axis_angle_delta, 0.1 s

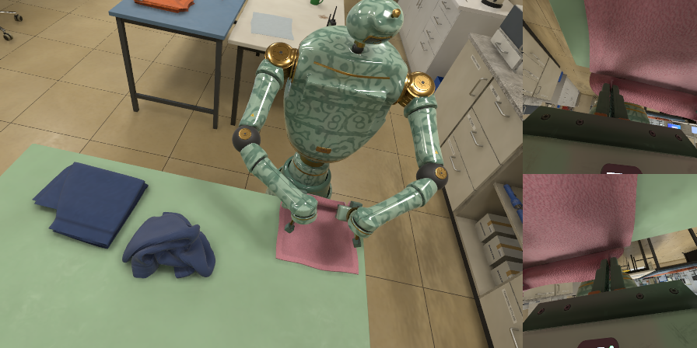R 377 -78 853, -72 -2 -69, 1 -100 1, 5. L 377 111 852, -72 1 -69, -1 -100 -1, 4. Base. Camera 1119 -220 1756, -68 0 -74, -15 98 14

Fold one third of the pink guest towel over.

right position: 1.5 0.0 -0.6; rotation: -0.19 -0.82 0.53 0.1; gripper: 0.6
left position: 1.5 0.0 -0.6; rotation: 0.19 -0.87 -0.45 0.2; gripper: 0.0
